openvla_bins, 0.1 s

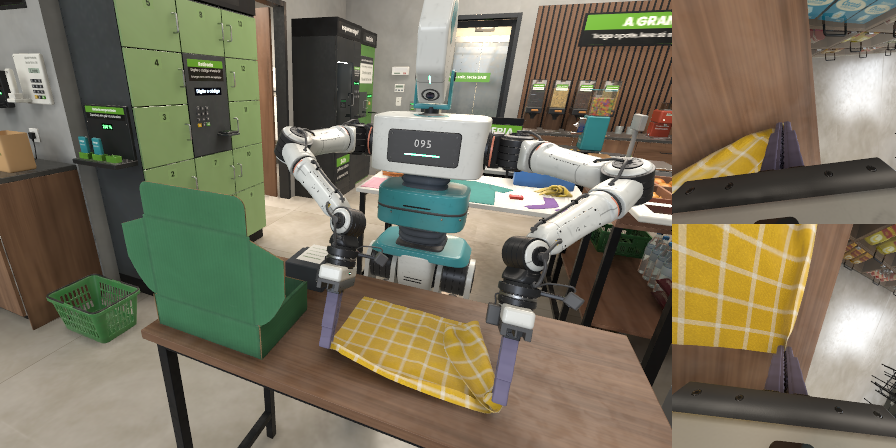R -20 250 776, -18 98 -1, -29 -6 -95, 2. L 294 308 650, -18 98 -1, -36 -7 -93, 2. Base. Camera 558, 2 -93 -36

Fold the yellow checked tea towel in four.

128 128 128 128 128 128 4 128 132 127 134 128 126 5 128 128 128
